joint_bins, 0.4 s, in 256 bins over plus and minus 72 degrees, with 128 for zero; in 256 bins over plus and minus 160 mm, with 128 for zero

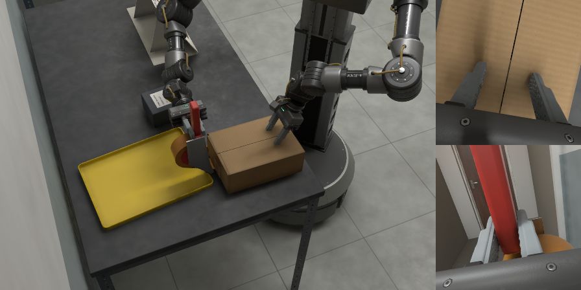R joints 38 31 -66 71 14 24 53, 681 -128 244, 67 73 13, 74 -68 -1, 22. L joints 66 20 -99 103 -53 -40 115, 483 40 119, 32 -29 -90, -68 -74 0, 54. Torso joints 873. Base. Camera 1545 411 1397, -56 -31 -77, -46 89 -2

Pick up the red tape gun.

127 128 128 129 128 127 127 0 128 128 128 128 128 128 128 127 128 128 128 128
